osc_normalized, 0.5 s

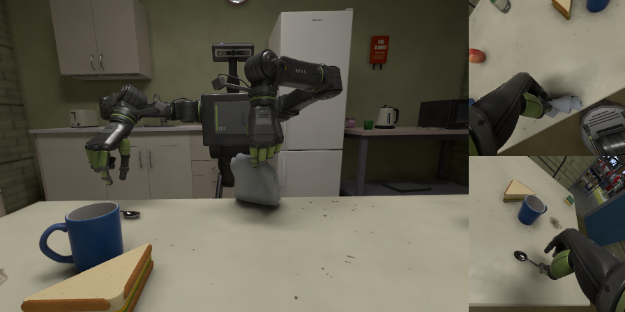R 583 -244 849, 0 1 -100, 99 -15 0, 14, tips 15 26 124, 15 68 125, 6 43 74, -10 40 66, -22 39 59. L 541 99 879, -48 -4 -88, -87 -7 48, 0, tips 10 -37 124, 17 -49 125, 7 -45 63, -10 -43 55, -22 -42 51. Camera 1056 93 989, -98 -9 -18, -9 100 -2

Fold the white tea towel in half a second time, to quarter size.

[0.000, 0.000, 0.000, 0.000, 0.000, 0.000, 0.70, 0.000, 0.000, 0.000, 0.000, 0.000, 0.000, 0.000, 0.000, 0.000, 0.000, 0.000, 0.000, 0.000, 0.000, 0.000, 0.021, 0.005, 0.104, 0.000, 0.000, 0.000, 0.99, 0.000, 0.000, 0.000, 0.000, 0.000, 0.000, 0.000, 0.000, 0.000, 0.000, 0.000, 0.000, 0.000, 0.000, 0.000]
